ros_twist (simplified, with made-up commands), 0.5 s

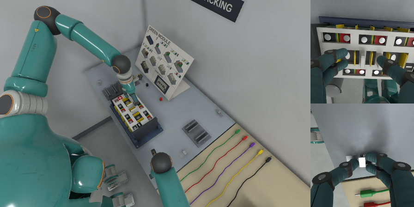R 381 -89 20, 0 0 -100, 100 6 0, 11, tips 0 -15 145, 12 14 147, -12 14 147. L 383 272 158, 1 -2 -100, 21 -98 2, 51, tips 0 35 146, 12 -33 147, -12 -33 147. Base. Camera 337 -166 770, 20 50 -84, 91 -41 -2

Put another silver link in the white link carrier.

right_twist: {linear: {x: 0.005, y: 0.023, z: 0.095}, angular: {x: 0.00, y: 0.00, z: -0.13}}
right_gripper: {position: 0.000}
right_thumb: {thumb_x: 0.000, thumb_y: 0.017, thumb_z: -0.007}
right_index: {index_x: 0.000, index_y: -0.015, index_z: -0.006}
right_middle: {middle_x: 0.000, middle_y: -0.015, middle_z: -0.006}
left_twist: {linear: {x: 0.129, y: 0.236, z: -0.022}, angular: {x: 0.01, y: 0.01, z: -0.02}}
left_gripper: {position: 0.053}
left_thumb: {thumb_x: 0.000, thumb_y: 0.000, thumb_z: 0.000}
left_index: {index_x: 0.000, index_y: 0.000, index_z: 0.000}
left_middle: {middle_x: 0.000, middle_y: 0.000, middle_z: 0.000}
cmd_vel: {linear: {x: 0.000, y: 0.000}, angular: {z: 0.000}}
